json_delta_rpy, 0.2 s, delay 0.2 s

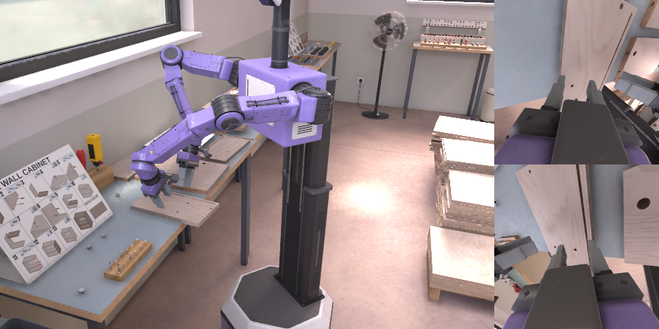R 390 -126 874, 37 27 -89, -72 -53 -45, 44. L 502 -45 874, -37 -27 -89, -72 -52 46, 44. Base. Camera 938 1311 1663, -45 -79 -42, -87 50 1

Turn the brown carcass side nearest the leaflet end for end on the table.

{"right": {"position": {"x": 0.6, "y": 0.8, "z": -15.9}, "rotation": {"roll": 0.0, "pitch": 0.0, "yaw": -0.5}}, "left": {"position": {"x": 0.3, "y": 0.3, "z": -15.9}}}
